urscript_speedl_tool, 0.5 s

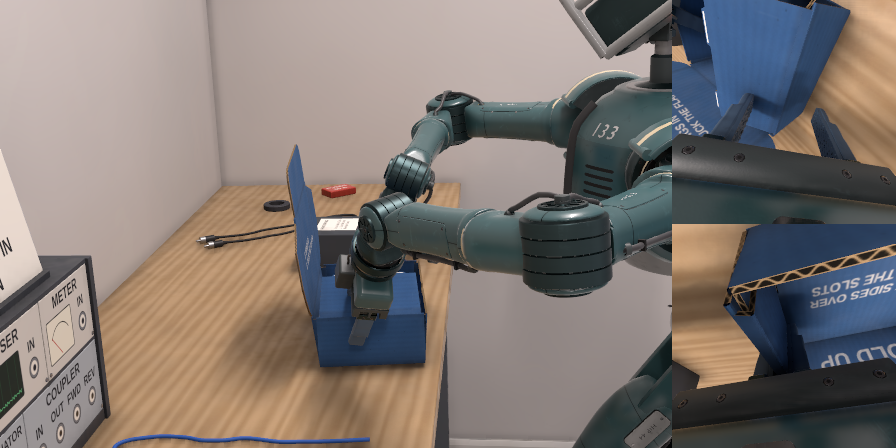R 14 564 1555, -39 92 1, -3 0 -100, 9. L 3 508 1316, -22 79 57, -1 59 -81, 70. Base. Camera 595, -1 28 96, 100 5 0

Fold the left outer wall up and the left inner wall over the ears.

speedl(in_tool([0.000, 0.000, 0.000, 0.00, 0.00, 0.00]), a=5) # right
rq_move(254) # right
speedl(in_tool([0.014, 0.013, 0.047, -0.39, -0.26, 0.11]), a=5) # left
rq_move(169) # left
set_base([0.000, 0.000, 0.000])
